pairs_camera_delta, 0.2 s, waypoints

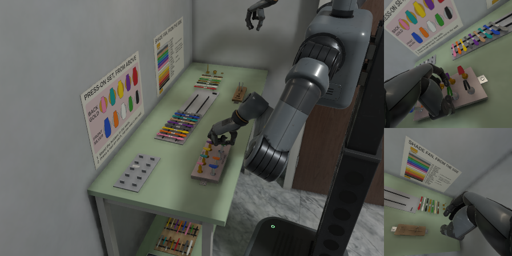R 296 -479 1553, 1 84 54, -75 -35 56, 22, tips 17 28 124, 25 66 125, 6 66 124, -13 40 66. L 115 64 1264, 2 82 57, 100 3 -8, 10, tips 17 -28 107, 26 -64 108, 6 -44 71, -13 -40 64. Base. Camera 790, 0 -84 -54

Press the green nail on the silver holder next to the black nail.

R: position x=+0 y=+0 z=+0 rotation rx=-0.2 ry=-0.3 rz=-0.3 grip=+1 thumb thumb_x=+0 thumb_y=-1 thumb_z=+0 index index_x=+0 index_y=+0 index_z=+0 middle middle_x=+0 middle_y=+0 middle_z=+0 ring ring_x=+0 ring_y=+0 ring_z=+0 | L: position x=+0 y=+0 z=+0 rotation rx=-0.1 ry=+0.3 rz=+0.2 grip=-1 thumb thumb_x=+1 thumb_y=-1 thumb_z=+0 index index_x=+0 index_y=+1 index_z=+0 middle middle_x=+0 middle_y=+0 middle_z=+1 ring ring_x=+0 ring_y=+0 ring_z=+0 | base forward=+0 left=+0 turn_left=+0.0
